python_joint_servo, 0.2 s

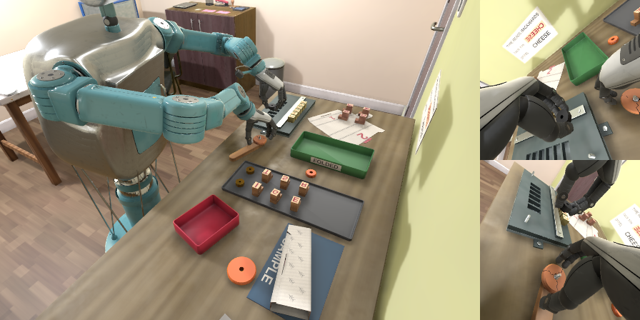R joints 97 2 -105 90 -130 54 -115, 496 121 30, 0 0 -100, 76 65 0, 66, tips 15 6 125, 24 87 126, 6 87 125. L joints 66 56 -56 124 44 -84 59, 517 240 101, 0 0 -100, -100 -1 0, 19, tips 15 -30 124, 24 -63 125, 6 -64 125. Torso joints 219. Base. Camera 658 -720 623, -21 75 -63, 97 25 -3
right.servo_j([1.692, 0.041, -1.839, 1.579, -2.263, 0.938, -2.014])
right.gripper.move(0.066)
right.move_thumb(0.015, 0.006, 0.125)
right.move_index(0.024, 0.087, 0.126)
right.move_middle(0.006, 0.087, 0.125)
left.servo_j([1.152, 0.984, -0.972, 2.172, 0.767, -1.467, 1.028])
left.gripper.move(0.019)
left.move_thumb(0.015, -0.030, 0.124)
left.move_index(0.024, -0.063, 0.125)
left.move_middle(0.006, -0.064, 0.125)
torso.move(0.219)
base.move(0.000, 0.000, 0.000)

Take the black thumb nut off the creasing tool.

right.servo_j([1.692, 0.041, -1.839, 1.579, -2.263, 0.938, -2.013])
right.gripper.move(0.059)
right.move_thumb(0.015, 0.011, 0.125)
right.move_index(0.024, 0.082, 0.126)
right.move_middle(0.006, 0.082, 0.125)
left.gripper.move(0.004)
left.move_thumb(0.017, -0.049, 0.118)
left.move_index(0.023, -0.054, 0.122)
left.move_middle(0.005, -0.054, 0.121)
